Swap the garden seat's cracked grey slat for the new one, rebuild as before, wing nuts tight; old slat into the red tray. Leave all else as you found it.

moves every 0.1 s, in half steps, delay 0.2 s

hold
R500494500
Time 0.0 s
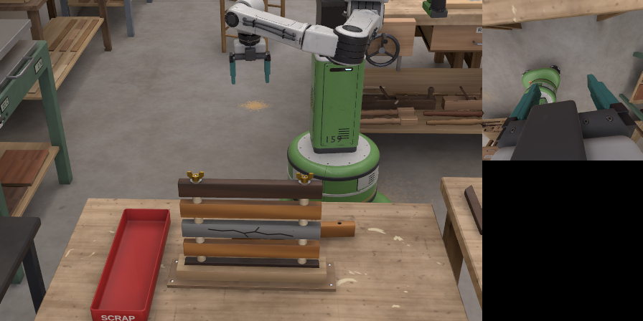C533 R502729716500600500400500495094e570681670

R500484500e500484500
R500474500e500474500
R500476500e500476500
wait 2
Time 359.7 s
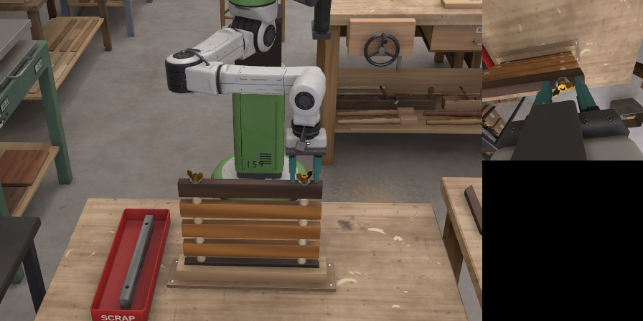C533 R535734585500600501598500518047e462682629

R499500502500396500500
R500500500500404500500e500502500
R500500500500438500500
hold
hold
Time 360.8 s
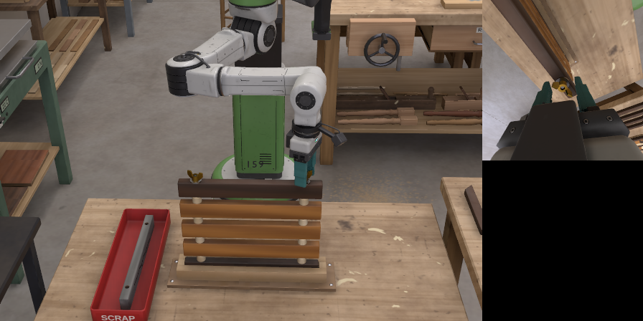C533 R535734585499600500541500591045e462683629

hold
hold
hold
R500500500
R500500500501508498500
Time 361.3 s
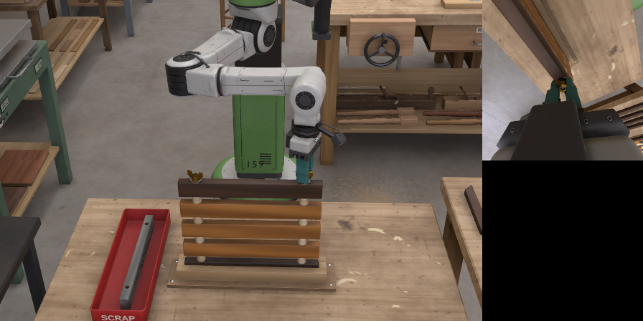C533 R535734585499600500541500591016e462683629

R500500500501544498500
R500500500500582500500e500496500
R500500500500602500500
R502500501500606500500e496494502
R502500501500606500500
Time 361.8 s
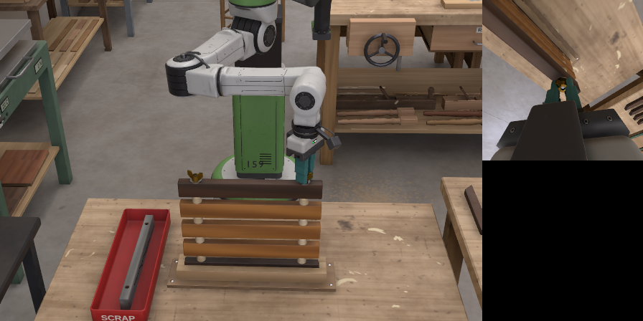C533 R535734585500600501575500567016e462683629

R502500501500604500500e496494502
R500500500500604500500
R500500500500604500500e496492502
R500500500500606500500
R502500501500606500500e499488502
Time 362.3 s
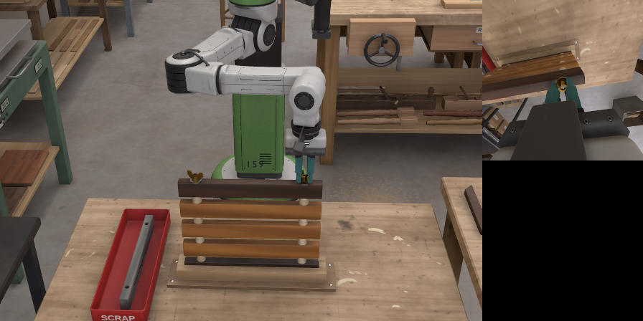C533 R535734585500600501594500466016e461681630

R502500501500604500500
R502500501500604500500
R500500500500606500500e500494500
R500500500500606500500
R502500501500604500500e503490499
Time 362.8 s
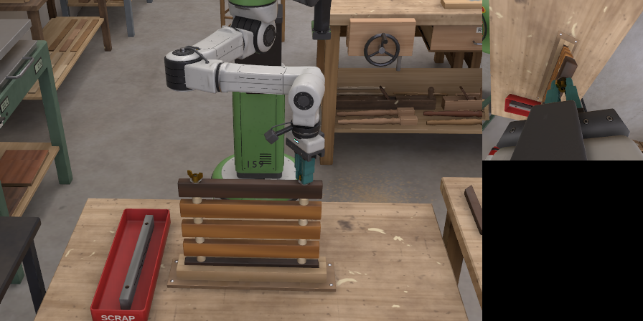C533 R535735585501600500523500403016e461679630

R502500501500604500500
R502500501500606500500e502486501
R500500500500606500500
R500500500500604500500
R500500500500604500500e503490499
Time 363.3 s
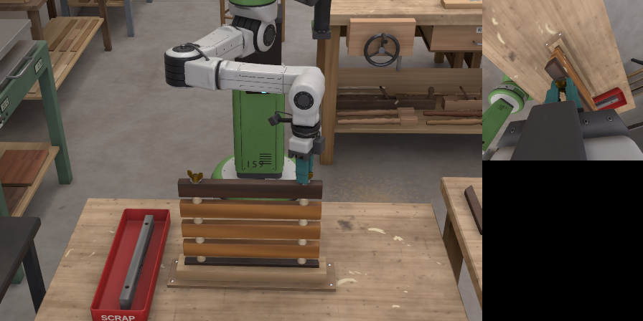C533 R535735585500600499432500427016e461676630

R502500501500606500500
R502500501500606500500e504482500
R500500500500606500500
R500500500500604500500
R500500500500604500500e502488501
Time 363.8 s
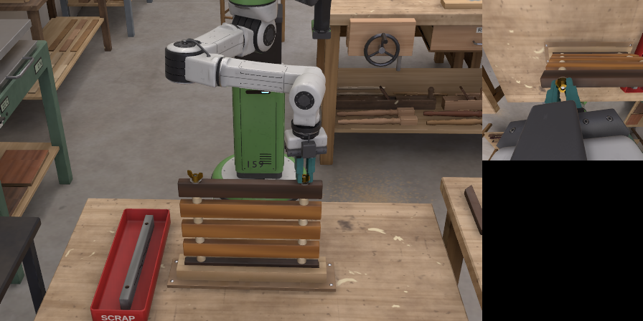C533 R535735585500600499400500506016e462673630

R500500500500606500500
R500500500500606500500e501484503
R500500500500606500500
R500500500500604500500e503484502
R501500503500598500500
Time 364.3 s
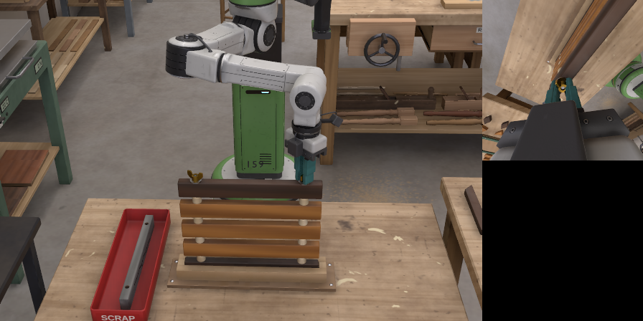C533 R535735585499600500459500591016e463670631

R501500503500562500500
R500500500
hold
hold
R500500500500500500531
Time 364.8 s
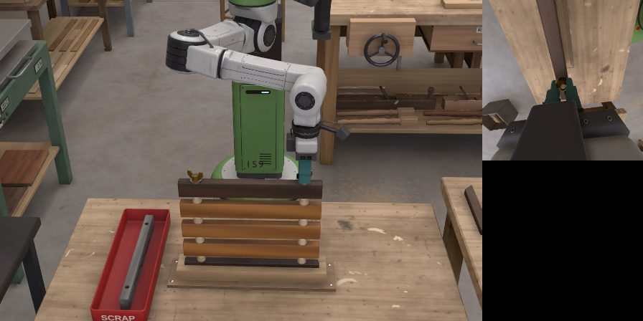C533 R535735585499600500504500600016e463668631

hold
hold
hold
hold
hold
